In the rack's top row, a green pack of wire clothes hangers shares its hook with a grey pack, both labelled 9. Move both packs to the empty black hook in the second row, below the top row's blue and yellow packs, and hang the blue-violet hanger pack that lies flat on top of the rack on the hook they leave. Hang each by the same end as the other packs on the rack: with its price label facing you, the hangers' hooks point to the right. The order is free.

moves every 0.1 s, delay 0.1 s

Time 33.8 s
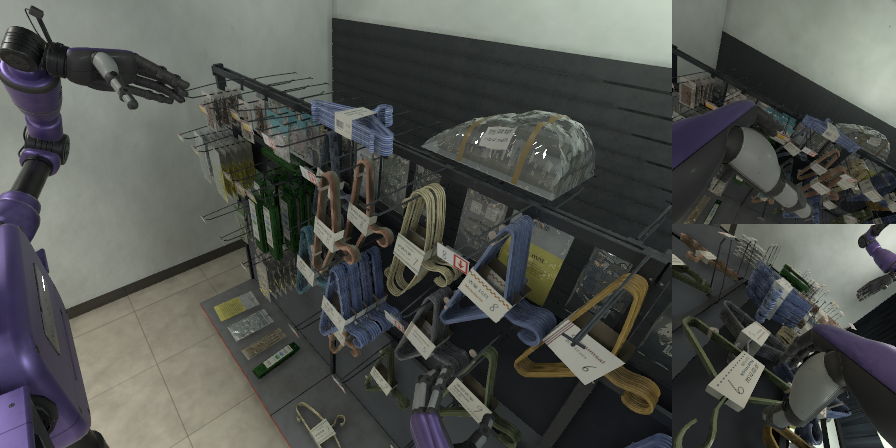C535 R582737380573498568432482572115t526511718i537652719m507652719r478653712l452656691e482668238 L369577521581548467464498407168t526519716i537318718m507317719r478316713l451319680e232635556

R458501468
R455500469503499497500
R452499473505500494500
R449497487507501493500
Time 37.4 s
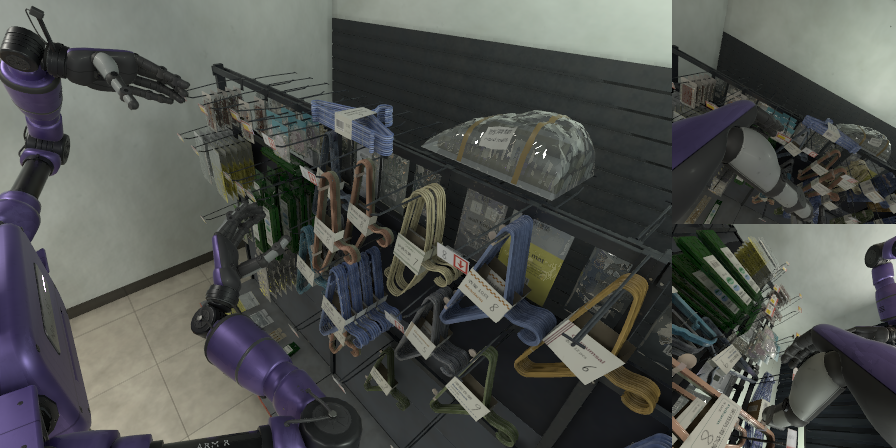C535 R447671484573462556434482573115t526511718i537652719m507652719r478653712l452656691e492682327 L369577521582548468464498407168t526519716i537318718m507317719r478316713l451319680e232634556

R480472545495495504500e492472537
R489473547494495506500e494470529
R498474548494495507500e494469524
R510477548493494508500e497471513
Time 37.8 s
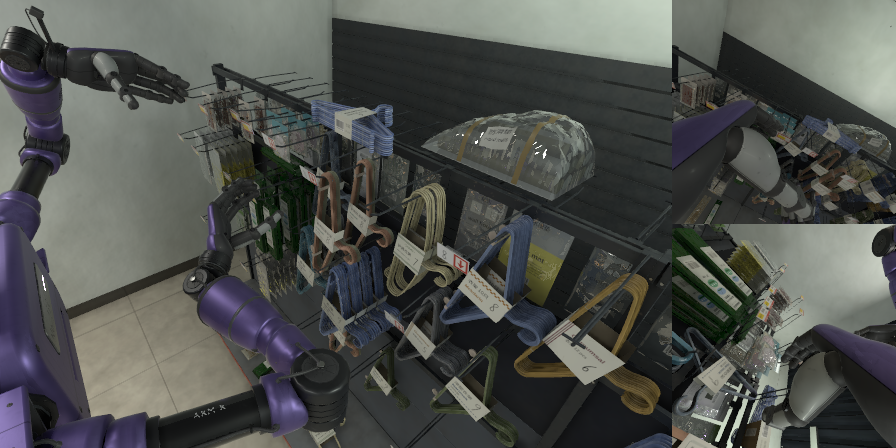C535 R439660507574473561434484574115t526511718i537652719m507652719r478653712l452656691e487671346 L368577521582548468464498407168t526519716i537318718m507317719r478316713l451319680e232634556

R520481546493493509500e499475505
R529484541494493510500e501479499 Le507503502
R532488534495493510500e503486496
R528491525496494508500e502492495
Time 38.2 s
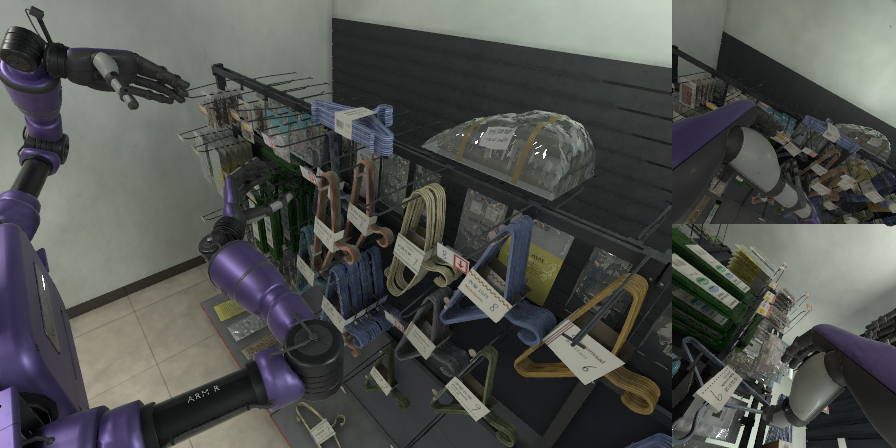C535 R448655527574489566433483572115t526511718i537652719m507652719r478653712l452656691e485657354 L369577521581548468464498407168t526519716i537318718m507317719r478316713l451319680e231634556

R521492516498495506500e503498494
R510496506 Le512505504
hold
R499500499
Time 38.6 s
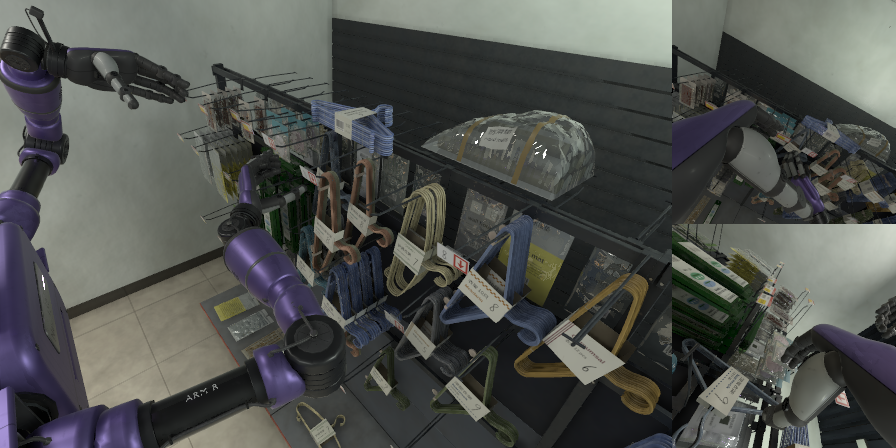C535 R456653533572496569431481570115t526511718i537652719m507652719r478653712l452656691e485652352 L369577521582548468464498407168t526519716i537318718m507317719r478316713l451319680e231634556

hold
R501499501
R507498505
R516498512
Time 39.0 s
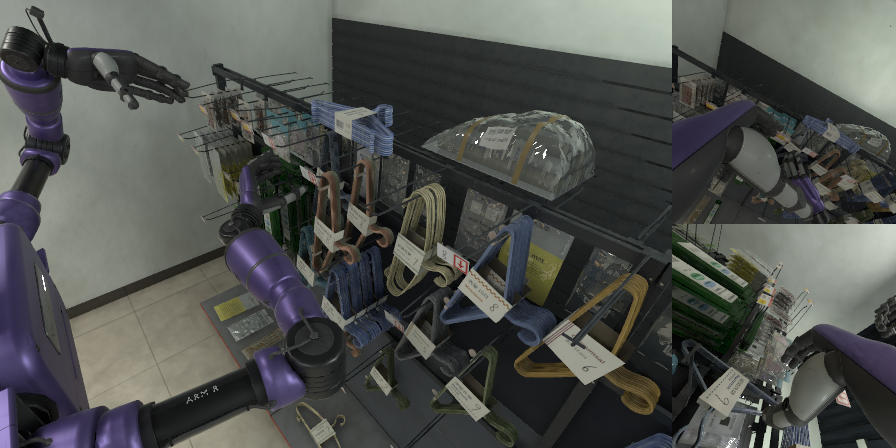C535 R456654533571496570431481569115t526511718i537652719m507652719r478653712l452656691e485653352 L369577521582548468464498407168t526519716i537318718m507317719r478316713l451319680e232635556

R528499521500501501500e495510511
R536500527e493511515
R540499531501501500500e491512519
R541499530501501500500 L499499499
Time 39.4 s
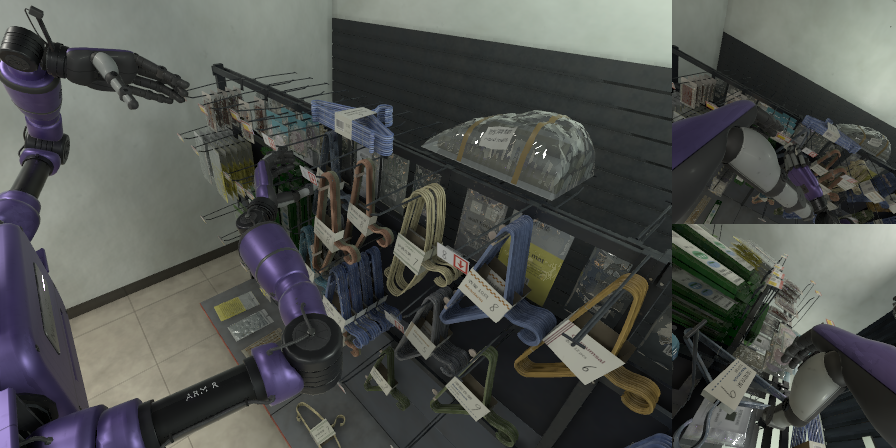C535 R469654544573497569432480571115t526511718i537652719m507652719r478653712l452656691e484654355 L369577521582548468465498407168t526519716i537318718m507317719r478316713l451319680e232634556

R540498529
R538498527501500500500
R530498521e487519522
R521498515e488518520
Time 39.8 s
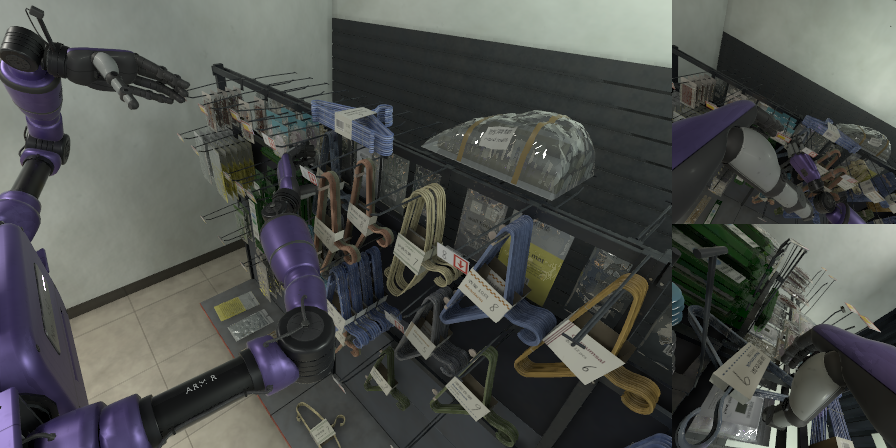C535 R487654557574497567434480572115t526511718i537652719m507652719r478653712l452656691e480657362 L369577521582548468464498407168t526519716i537318718m507317719r478316713l451319680e232634556

R515498512e488518519
R513498510e488516518
R508497505501500500500
hold
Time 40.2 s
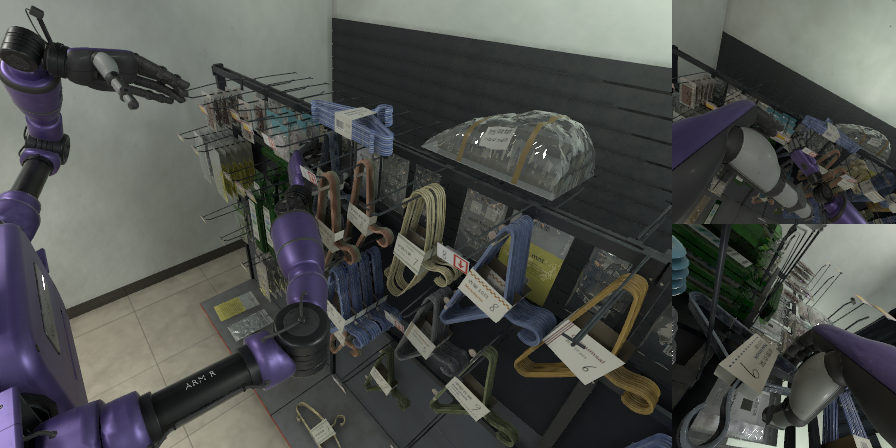C535 R494654563574497567434480572115t526511718i537652719m507652719r478653712l452656691e477658366 L369577521582548468464498407168t526519716i537318718m507317719r478316713l451319680e232634556

hold
hold
hold
hold
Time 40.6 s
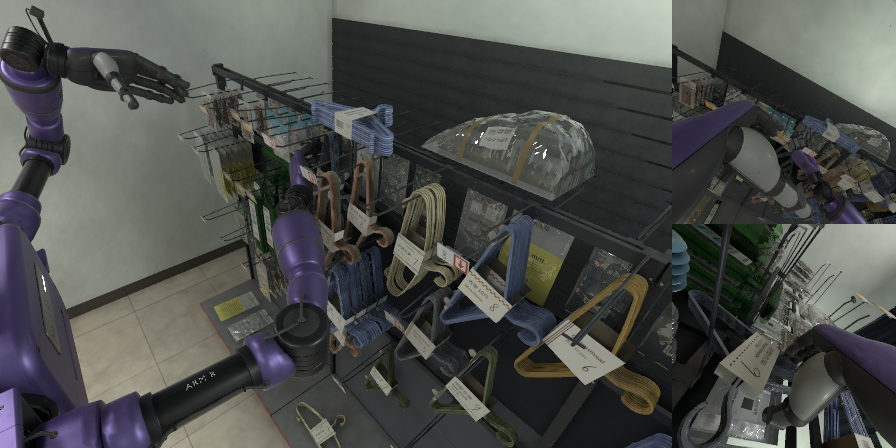C535 R494654563574497567434479572115t526511718i537652719m507652719r478653712l452656691e477659367 L369577521581548468464498407168t526519716i537318718m507317719r478316713l451319680e232635556

R498497499
R497495499
hold
hold
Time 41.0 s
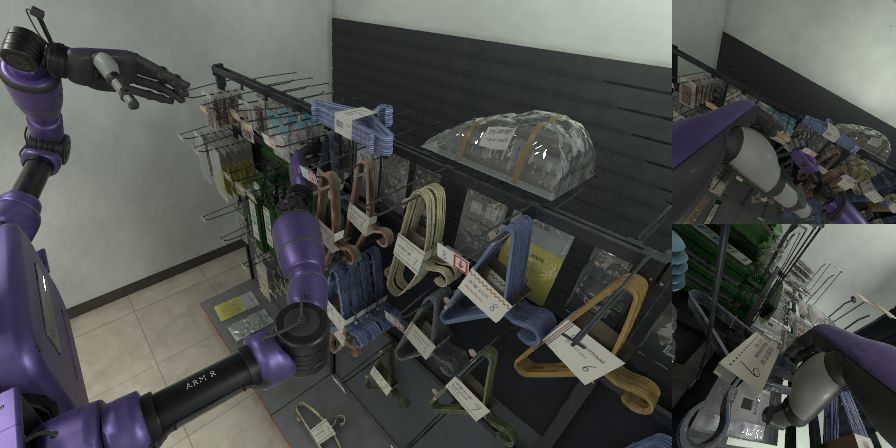C535 R494654563574496567434479572115t526511718i537652719m507652719r478653712l452656691e477659367 L369577521582548468464498407168t526519716i537318718m507317719r478316713l451319680e232635556

hold
hold
Rt500505500i500495500m500495500r500495500l500496500
hold
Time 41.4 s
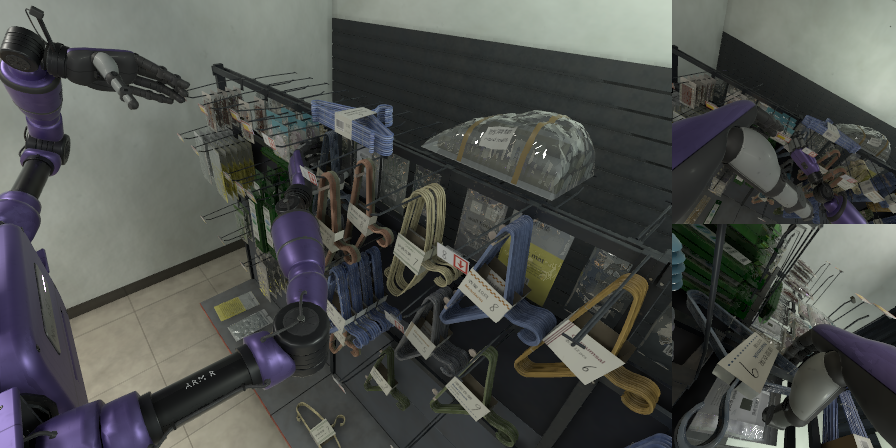C535 R494654563574497567434479572114t526512718i537652719m507652719r478653712l452656691e477658367 L369577521582548468464498407168t526519716i537318718m507317719r478316713l451319680e232635556

R498497499t500505500i500495500m500495500r500495500l500496500
Rt500504500i500501500m500495500r500495500l500496500
Rt500504500i500502500m500495500r500495500l500496500
Rt500504500m500495500r500495500l500496500
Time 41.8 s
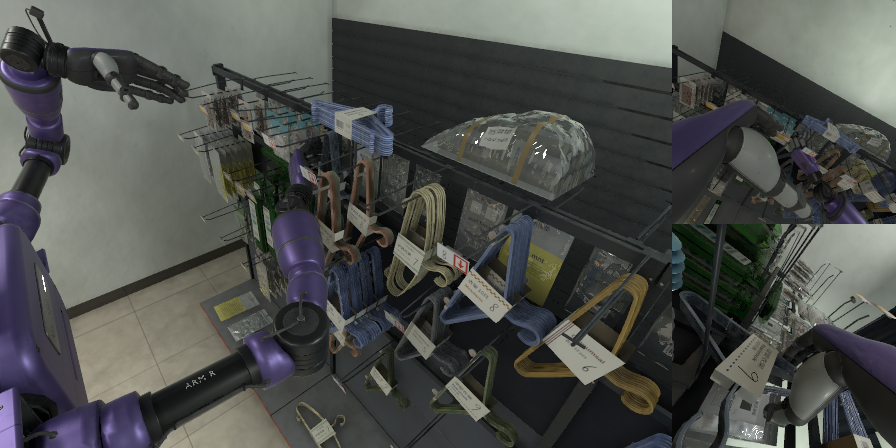C535 R494653563574497567434479572102t526518718i537648719m507645719r478645712l452649691e477658367 L369577521582548468464498407168t526519716i537318718m507317719r478316713l451319680e232635556

Rt500504500m500499500r500495500l500496500
Rt500504500m500501500r500495500l500496500
Rt500504500r500495500l500497500
Rt500504500r500501500l500497500
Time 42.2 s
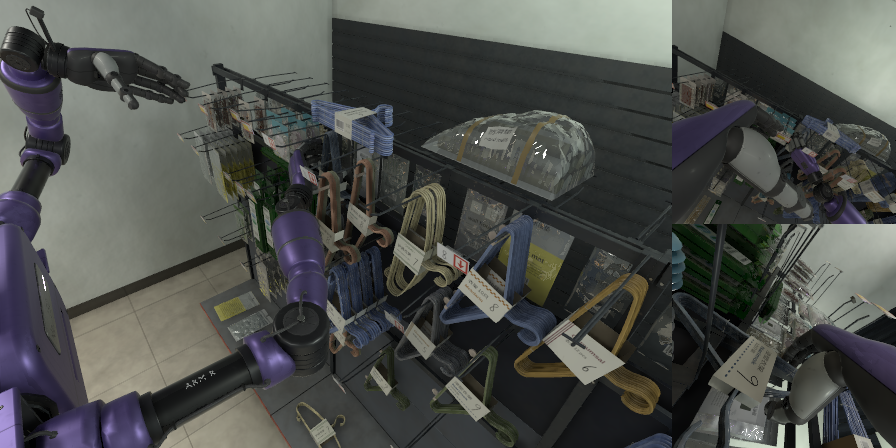C535 R494654563574497567434479572097t526523718i537649719m507643720r479640713l452643691e477658367 L369577521582548468464498407168t526519716i537318718m507317719r478316713l451319680e232635556

Rt500504500l500497500
Rt500504500l500497500
Rt500503500l500497500
Rt500503500l500501500
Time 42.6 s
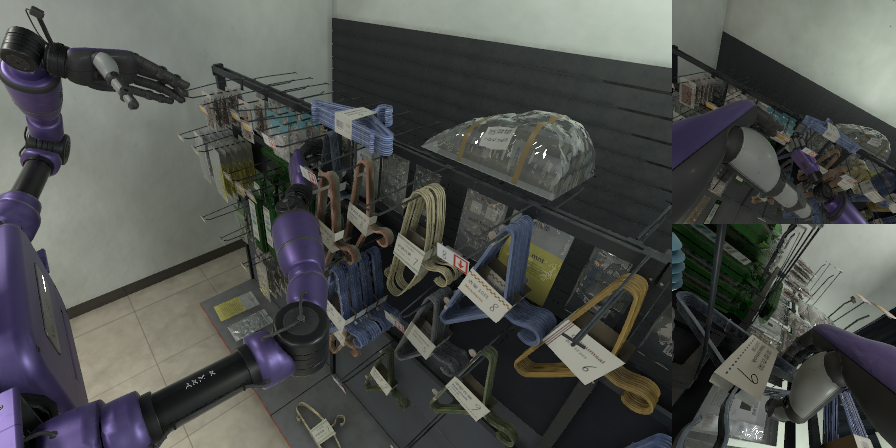C535 R494653563574497567434480572093t526528718i537649719m507644719r478642713l452640691e477658367 L369577521582548468464498407168t526519716i537318718m507317719r478316713l451319680e232635556

Rt500503500l500502500
Rt500503500
hold
Rt500502500l500501500
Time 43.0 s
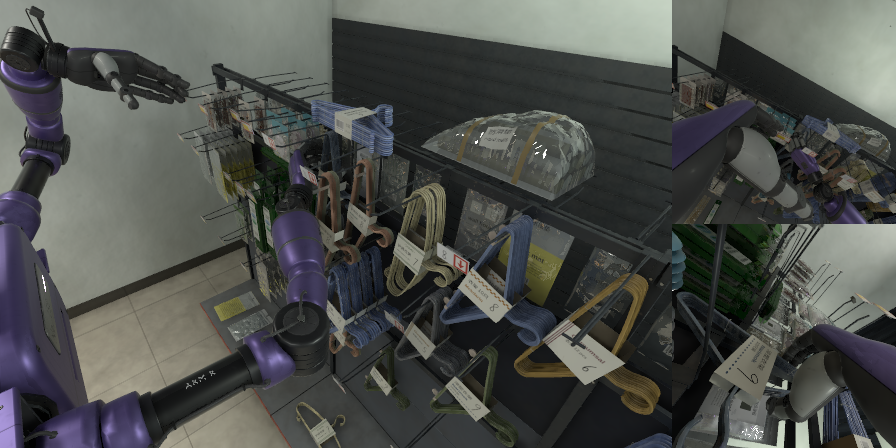C535 R494654563574497567434479572089t527531718i537649719m507644719r478642713l452642691e477658367 L369577521582548468464498407168t526519716i537318718m507317719r478316713l451319680e232635556

Rt500502500
Rt499497500
Rt500506499i500495500m500497499l500501500
Rt501518497i500488500m500494499r500497500
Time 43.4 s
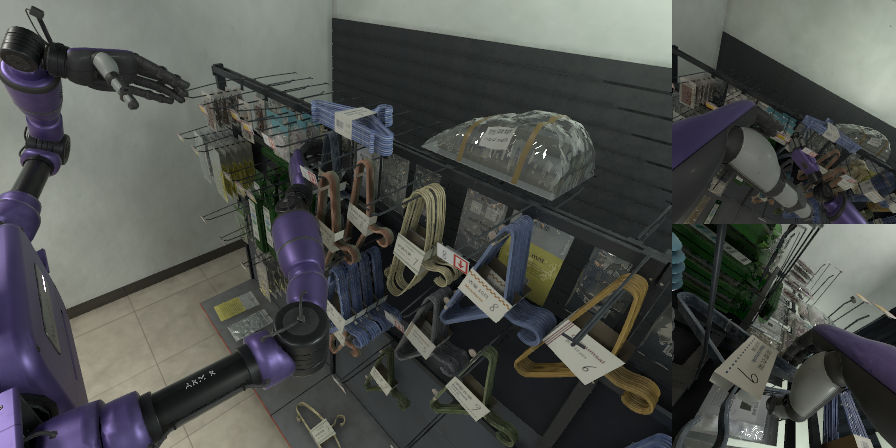C535 R494654563574497567434479572089t526531718i537649719m507644719r478642713l452643691e477658367 L369577521582548468464498407168t526519716i537318718m507317719r478316713l451319680e232635556

Rt502531494i500483499m500491498r500496500l500499500
Ri500487499m500490498r500495500l500499500
Rt501527494i500485498m500487498
Ri500484499r500494499
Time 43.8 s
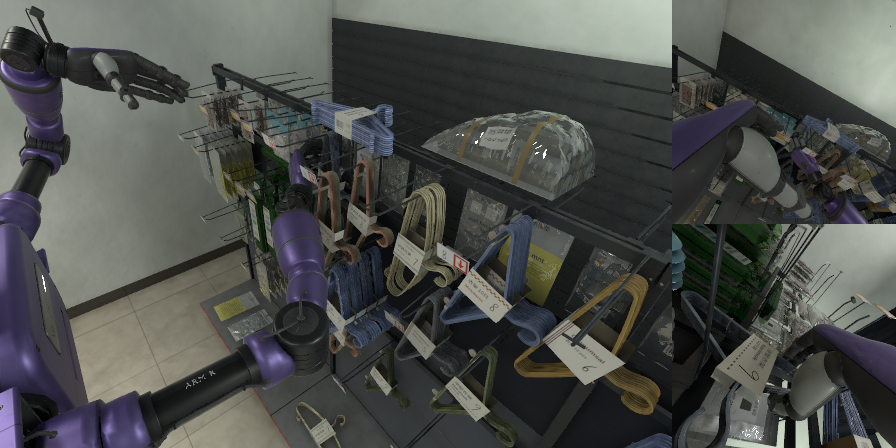C535 R494653563574497567434480572076t528539717i537642719m507642719r478642713l452642691e477658367 L369577521582548468464498407168t526519716i537318718m507317719r478316713l451319680e232635556

Rt500526495m501487499
Rt500527494r500494500
R498496498t501528494i499486499m500487498
R495494498
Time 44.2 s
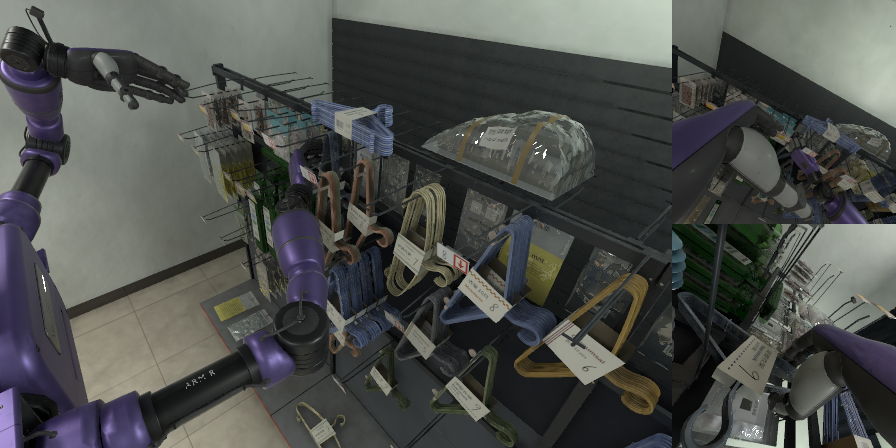C535 R494654563574497567434480572073t528540717i537639719m507639719r478640712l452642691e477658367 L369577521582548468464498407168t526519716i537318718m507317719r478316713l451319680e232635556

R492491497t500528494i500486499m500487498r501494499
R487490494
R480490489t499527494i500485498m501488498r500495499
R473492482t498527493i500484498m501488498
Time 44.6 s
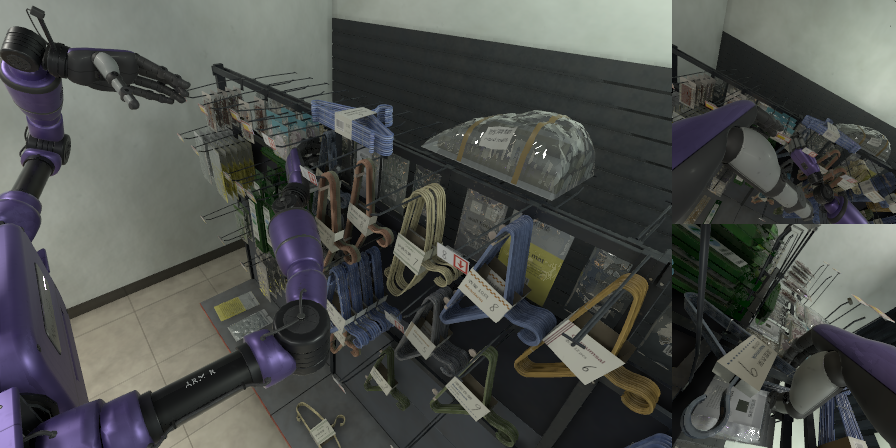C535 R491652562574497567434480572067t529543717i537637720m507636719r479636712l452642691e477657366 L369577521581548467464498407168t526519716i537318718m507317719r478316713l451319680e232635556

R469494477
R468496475e503499495
R467496476t498528493m500488498r501496500e503500494
R468496476e502501497
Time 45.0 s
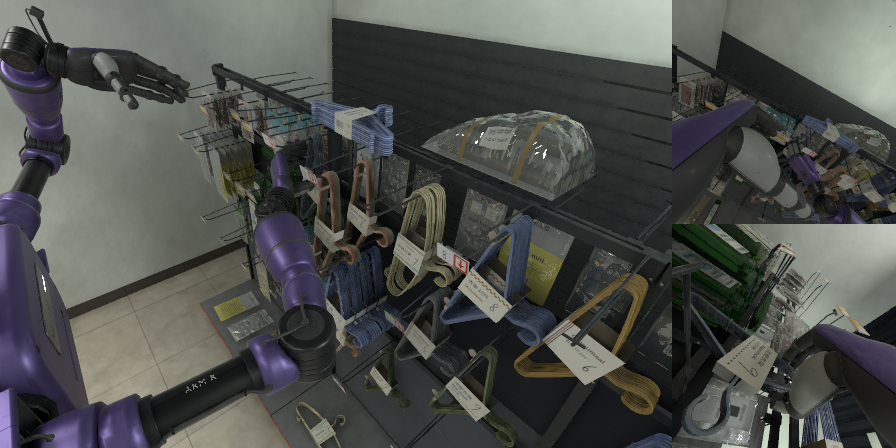C535 R480651554574496568433479571066t529543717i537636719m507635719r478635712l452642691e480654361 L369577521582548467464498407168t526519716i537318718m507317719r478316713l451319680e232635556

R469498478e501500498
R475497481e500501500
R482500487t497528493r500496500e499504502
R491497494e498504504
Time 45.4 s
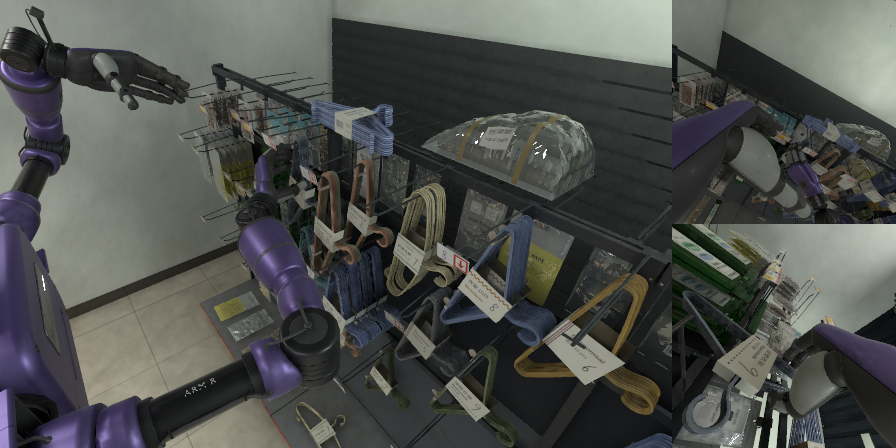C535 R467651543574496568433479571065t529544717i537635719m507634719r479634713l452642691e483652357 L368577521582548467464498407168t526519716i537318718m507317719r478316713l451319680e232635556

hold
hold
Rt497529493i499485498m501488498r500495499
R496496496
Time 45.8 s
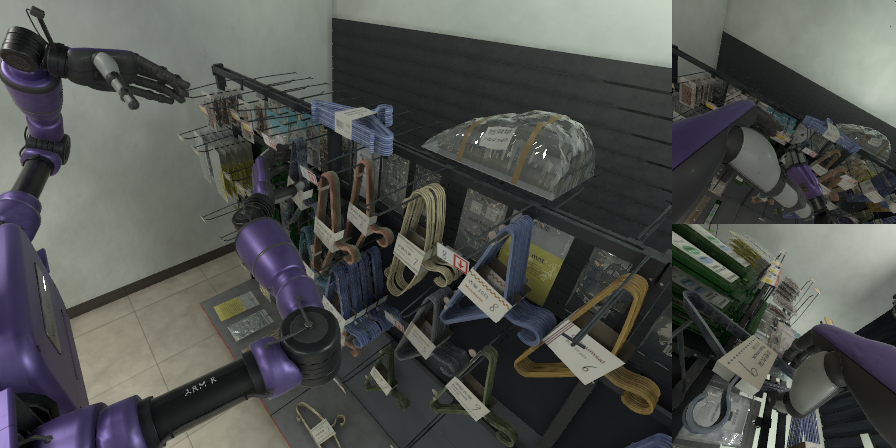C535 R466651543574496567434479572064t528544717i537635719m507634719r478633713l452642691e483652357 L369577521582548468464498407168t526519716i537318718m507317719r478316713l451319680e232635556

R490495489499498499500
R484493484497497497500
R481492481497498497500
R480493481497499498500e502489494
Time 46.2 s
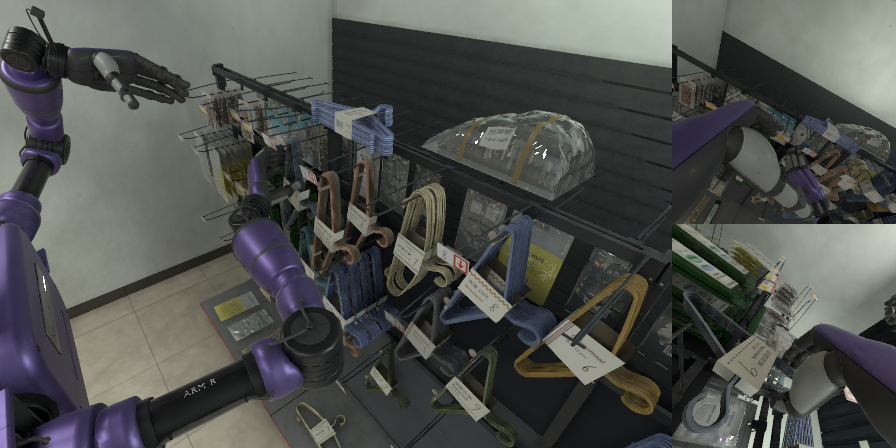C535 R461649539572496570431483570064t528544717i536634719m507633719r478633713l452642691e484649354 L369577521581548467464498407168t526519716i537318718m507317719r478316713l451319680e232635556

R478494482t496529492i500486498e500491498
R476493482e500495499
R474495480e500499500
R471494478e500499500
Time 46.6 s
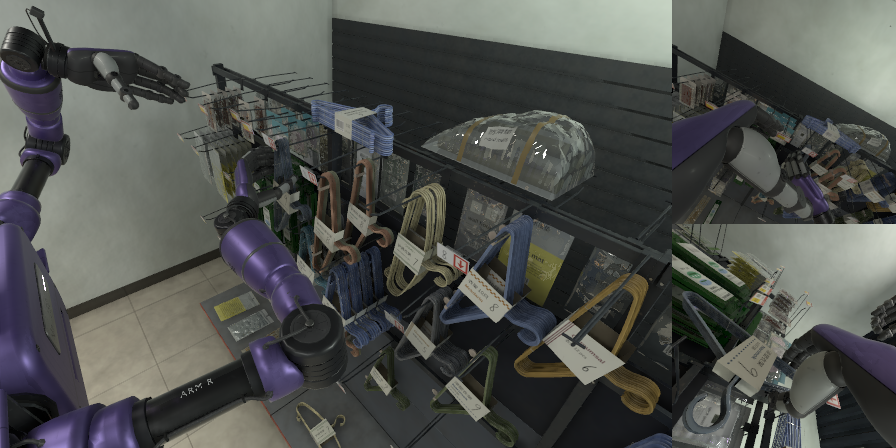C535 R452647531571496571430485570064t527544717i537634719m507633719r478633713l452642691e485643351 L369577521582548468464498407168t526519716i537318718m507317719r478316713l451319680e232635556

R467496475e499500502
R464499472e500502501
R465502468501500500500e501507499
R476506464502501501500e506516491
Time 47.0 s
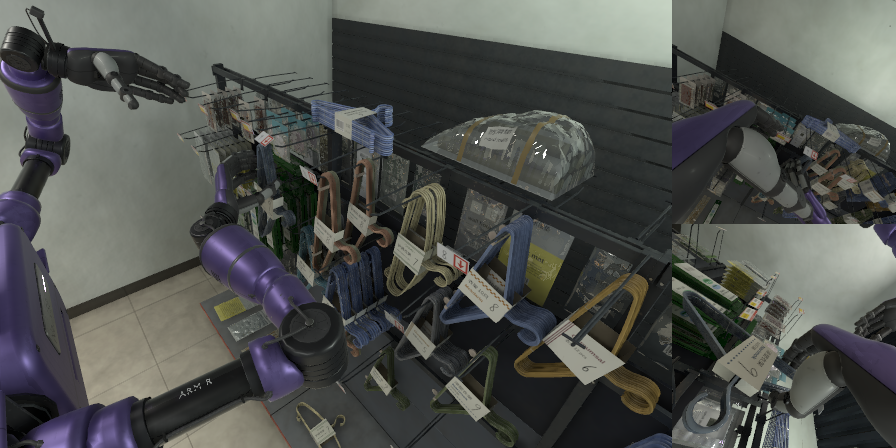C535 R441647522571497571430485570064t527544717i537634719m507633719r478633713l452642691e485641350 L369577521581548467464498407168t526519716i537318718m507317719r478316713l451319680e232635556

R500514460504502503500e513532477
R521520458506503504500e516543466
R531523458507503505500e517548457 Le510503503
R531524458507503505500e513548456
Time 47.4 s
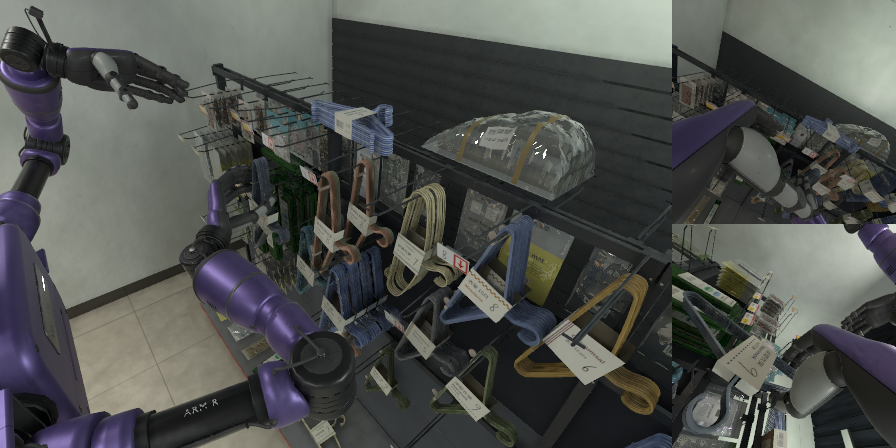C535 R441653503572495570432476569064t526544717i537634719m507633719r478633713l452642691e490650341 L368577521582548467464498407168t526519716i537318718m507317719r478316713l451319680e232635556

R528523458508504504500e511546454
R526523458507505503500e507545455
R525524457506505504500e503542456
R528522457507505504500e501537454
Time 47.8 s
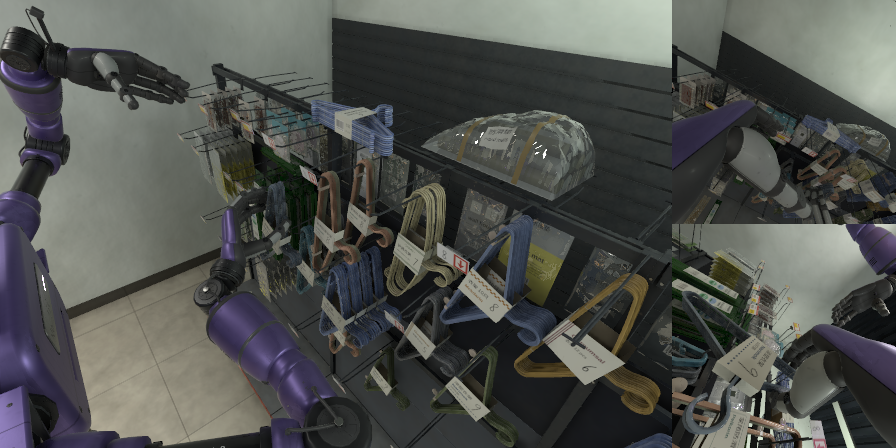C535 R453663485574493567435464567063t526544717i537634719m507633719r478633713l452642691e495669319 L368577521582548467464498407168t526519716i537318718m507317719r478316713l451319680e232635556

R528524457507505504500e498535455
R527524456506505503500e495532455
R525523456506505503500e494528453
R523523455506504503500e492522453
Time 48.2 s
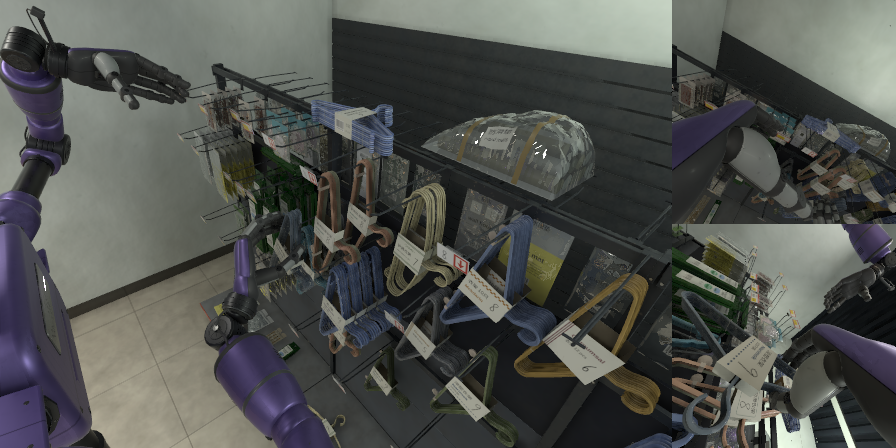C535 R466672467576491564440453565063t526544717i537634719m507633719r478633713l452642691e495683297 L369577521581548467464498407168t526519716i537318718m507317719r478316713l451319680e232635556

R523524454506504503500e489520456
R523523454506505503500e489517458
R523523454505505502500e488513460
R522523454505504501500e487508460
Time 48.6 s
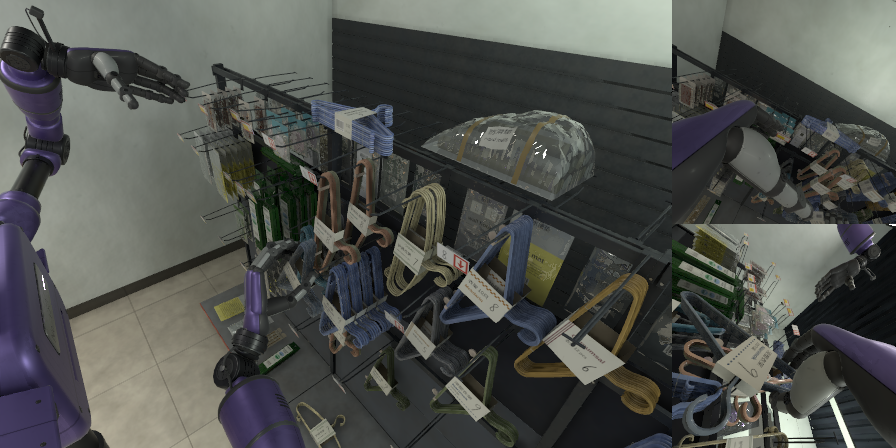C535 R476682448578489561444445562063t526544717i537634719m507633719r478633713l452642691e491690274 L369577521581548467464498407168t526519716i537318718m507317719r478316713l451319680e232635556

R521523453504504501500e487503461
R520523452503504501500e486501463
R519523451502504500500e486497464
R520523451501503499500e486492466
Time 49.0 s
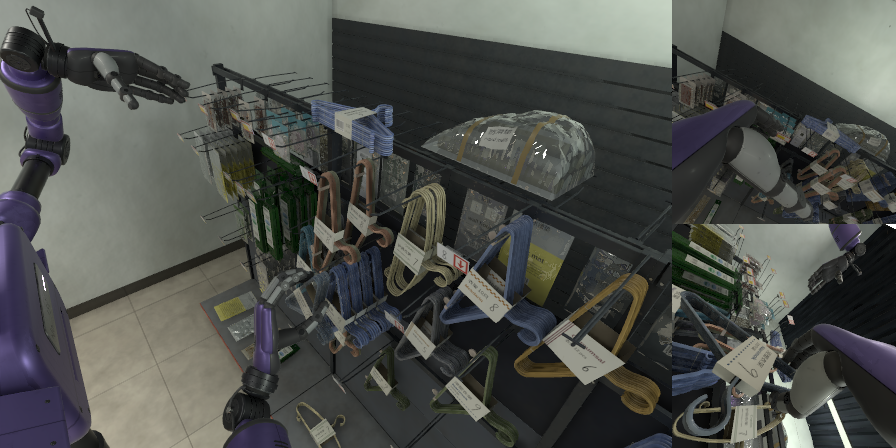C535 R485692428579486559446441559063t526544717i537634719m507633719r478633713l452642691e484691252 L369577521581548467464498407168t526519716i537318718m507317719r478316713l451319680e232635556

R522522452499503498500
R524523453497502497500
R527522453496501496500
R530522455495501495500
